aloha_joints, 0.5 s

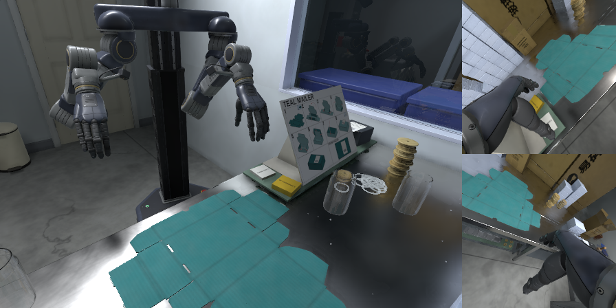R joints 69 47 -56 118 43 -97 16, 446 -305 942, 0 0 -100, 100 0 0, 96, tips 15 -12 123, 21 106 124, 4 106 125, -13 107 122, -28 104 102. L joints -48 51 43 102 -36 -98 -14, 529 103 957, 0 0 -100, -100 0 0, 96, tips 15 12 123, 21 -106 124, 4 -106 125, -13 -107 122, -28 -104 102. Torso joints 529. Base. Camera 1166 -267 1275, -78 40 -49, 43 90 5
[-0.831, 0.893, 0.750, 1.776, -0.622, -1.705, -0.240, 1.00, 0.015, 0.012, 0.123, 0.021, -0.106, 0.124, 0.004, -0.106, 0.125, -0.013, -0.107, 0.122, -0.028, -0.104, 0.102, 1.213, 0.823, -0.982, 2.056, 0.757, -1.699, 0.271, 1.00, 0.015, -0.012, 0.123, 0.021, 0.106, 0.124, 0.004, 0.106, 0.125, -0.013, 0.107, 0.122, -0.028, 0.104, 0.102, 0.529, 0.000, 0.000, 0.000]

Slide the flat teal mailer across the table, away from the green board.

[-0.832, 0.892, 0.751, 1.775, -0.621, -1.703, -0.239, 1.00, 0.015, 0.012, 0.123, 0.021, -0.106, 0.124, 0.004, -0.106, 0.125, -0.013, -0.107, 0.122, -0.028, -0.104, 0.102, 1.212, 0.823, -0.983, 2.052, 0.757, -1.697, 0.270, 1.00, 0.015, -0.012, 0.123, 0.021, 0.106, 0.124, 0.004, 0.106, 0.125, -0.013, 0.107, 0.122, -0.028, 0.104, 0.102, 0.529, 0.034, -0.090, 0.085]
